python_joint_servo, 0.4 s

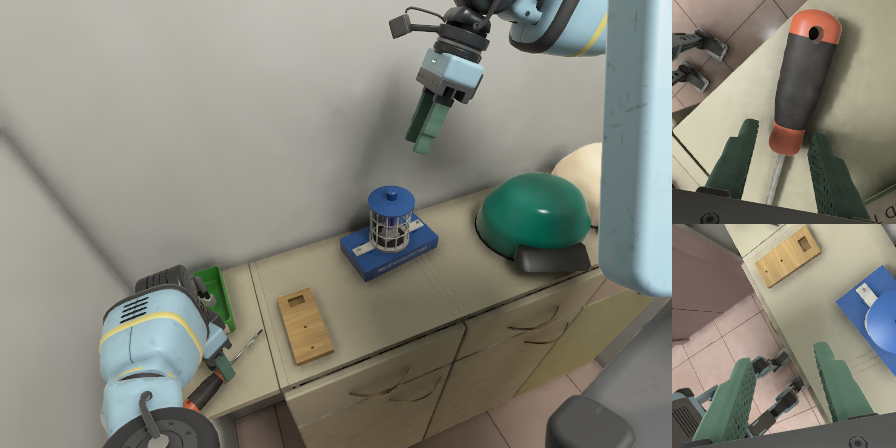R joints 139 21 -91 72 -50 86 0, 508 -36 388, 0 44 -90, 83 -50 -24, 46. L joints 114 37 -120 57 115 -84 127, 561 372 28, -24 -4 -97, 90 37 -24, 39. Torso joints 469. Base. Camera 176 323 690, 61 -37 -71, -57 -82 -6
right.servo_j([2.422, 0.374, -1.596, 1.259, -0.877, 1.503, -0.002])
right.gripper.move(0.046)
left.servo_j([1.986, 0.648, -2.086, 1.000, 1.999, -1.462, 2.208])
left.gripper.move(0.039)
torso.move(0.469)
base.move(0.000, 0.000, 0.000)

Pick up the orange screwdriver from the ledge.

right.servo_j([2.429, 0.373, -1.594, 1.258, -0.877, 1.507, -0.001])
left.servo_j([1.996, 0.639, -2.129, 0.996, 2.028, -1.434, 2.197])
torso.move(0.468)
